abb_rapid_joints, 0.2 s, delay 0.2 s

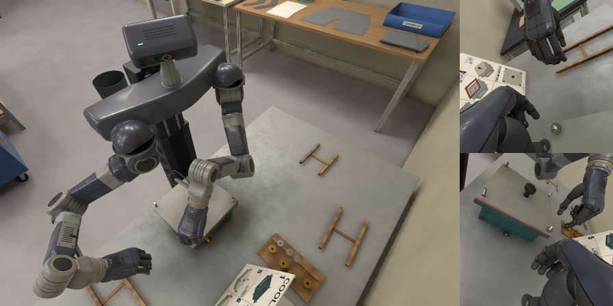R joints 107 71 -69 95 110 -109 -80, 267 -436 141, 0 -1 -100, 26 97 -1, 40, tips 15 19 124, 21 74 126, 4 74 125, -13 75 122, -28 76 109. L joints -40 55 -25 85 25 -96 4, 333 -251 163, 0 0 -100, -34 94 0, 20, tips 15 -22 124, 16 -72 126, 6 -44 74, -10 -40 66, -21 -39 60. Torso joints 570. Base. Camera 654 -360 916, -47 45 -76, 73 68 -5
T_ROB_R: MoveAbsJ [106.6,70.7,-68.9,94.9,110.2,-109.2,-79.7], vmax, fine, tool0;
T_ROB_R: g_MoveTo 39.7;
T_ROB_R: Set_thumb [15.0,19.2,124.4];
T_ROB_R: Set_index [21.3,74.2,125.6];
T_ROB_R: Set_middle [4.3,73.6,125.4];
T_ROB_R: Set_ring [-13.0,74.7,122.0];
T_ROB_R: Set_little [-27.6,76.1,109.3];
T_ROB_L: MoveAbsJ [-39.9,54.7,-25.3,85.0,25.1,-96.1,3.9], vmax, fine, tool0;
T_ROB_L: g_MoveTo 20.3;
T_ROB_L: Set_thumb [14.8,-22.4,124.4];
T_ROB_L: Set_index [15.5,-71.8,125.5];
T_ROB_L: Set_middle [6.0,-43.5,73.9];
T_ROB_L: Set_ring [-10.1,-39.9,65.7];
T_ROB_L: Set_little [-21.3,-38.9,59.8];
Set_torso [570.4];
Set_base [0.0,0.0,0.0];

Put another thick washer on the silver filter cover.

T_ROB_R: MoveAbsJ [106.7,70.7,-68.9,94.9,110.2,-109.3,-79.7], vmax, fine, tool0;
T_ROB_R: g_MoveTo 39.8;
T_ROB_R: Set_thumb [15.2,19.0,124.4];
T_ROB_R: Set_index [21.3,73.7,125.6];
T_ROB_R: Set_middle [4.3,73.5,125.3];
T_ROB_R: Set_little [-28.0,76.6,109.3];
T_ROB_L: MoveAbsJ [-30.4,53.5,-21.3,90.5,30.4,-101.8,-4.0], vmax, fine, tool0;
T_ROB_L: Set_thumb [14.6,-22.4,124.5];
T_ROB_L: Set_index [15.5,-70.6,125.4];
T_ROB_L: Set_middle [5.9,-43.6,73.8];
T_ROB_L: Set_ring [-10.2,-40.0,65.8];
T_ROB_L: Set_little [-20.9,-38.8,59.7];
Set_base [0.1,0.0,0.0];
